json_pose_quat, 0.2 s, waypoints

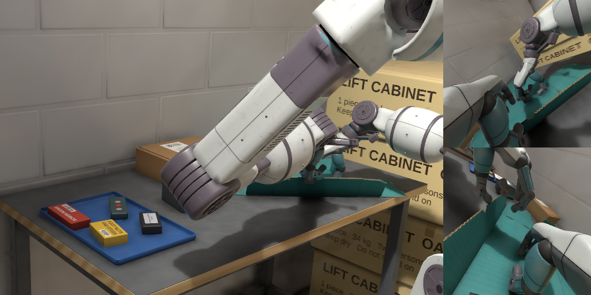R 699 -47 1, 2 5 -100, 31 95 5, 13, tips 24 35 132, 26 82 135, 9 54 93. L 606 44 77, 31 -9 -95, -90 28 -33, 31, tips 22 -24 136, 23 -96 141, 9 -54 93. Base. Camera -784 747 571, 92 -29 -27, -29 -96 6
{"right": {"position": [0.699, -0.047, 0.001], "rotation": [0.004, 0.158, 0.987, 0.027], "gripper": 0.013, "thumb": [0.024, 0.035, 0.132], "index": [0.026, 0.082, 0.135], "middle": [0.009, 0.054, 0.093]}, "left": {"position": [0.606, 0.044, 0.077], "rotation": [0.100, -0.585, 0.794, -0.132], "gripper": 0.031, "thumb": [0.022, -0.024, 0.136], "index": [0.023, -0.096, 0.141], "middle": [0.009, -0.054, 0.093]}, "base": [0.000, 0.000, 0.000]}

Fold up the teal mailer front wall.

{"right": {"position": [0.696, -0.048, -0.013], "rotation": [0.002, 0.156, 0.988, 0.018], "gripper": 0.015, "thumb": [0.024, 0.036, 0.132], "index": [0.025, 0.086, 0.139]}, "left": {"position": [0.624, 0.044, 0.078], "rotation": [0.092, -0.587, 0.795, -0.122], "gripper": 0.028, "thumb": [0.021, -0.027, 0.137]}, "base": [0.000, 0.000, 0.001]}
